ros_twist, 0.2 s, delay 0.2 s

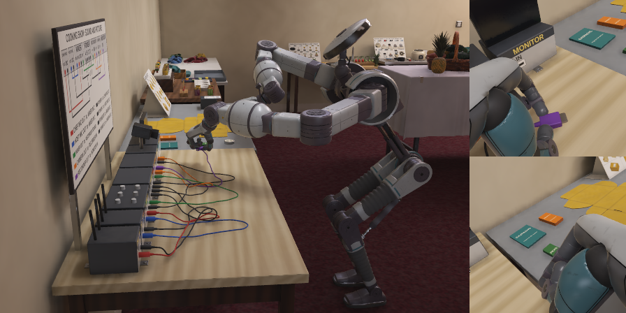R 682 -86 138, 58 37 -73, 54 -84 0, 0, tips 30 54 100, 26 60 154, 9 54 93. L 835 141 65, -16 -32 -93, -91 42 1, 4, tips 23 -43 133, 26 -78 136, 9 -56 78. Base. Camera 864 2251 702, -8 -95 -30, -100 8 0

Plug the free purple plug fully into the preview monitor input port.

right_twist: {linear: {x: 0.000, y: -0.219, z: 0.045}, angular: {x: -0.05, y: 0.10, z: -0.05}}
right_gripper: {position: 0.000}
right_thumb: {thumb_x: 0.000, thumb_y: 0.000, thumb_z: 0.000}
right_index: {index_x: 0.000, index_y: 0.000, index_z: 0.000}
right_middle: {middle_x: 0.000, middle_y: 0.000, middle_z: 0.000}
left_twist: {linear: {x: 0.029, y: -0.026, z: 0.009}, angular: {x: -0.01, y: 0.02, z: 0.68}}
left_gripper: {position: 0.000}
left_thumb: {thumb_x: 0.000, thumb_y: 0.000, thumb_z: 0.000}
left_index: {index_x: 0.000, index_y: 0.000, index_z: 0.000}
left_middle: {middle_x: 0.000, middle_y: 0.000, middle_z: 0.000}
cmd_vel: {linear: {x: 0.000, y: 0.000}, angular: {z: 0.00}}
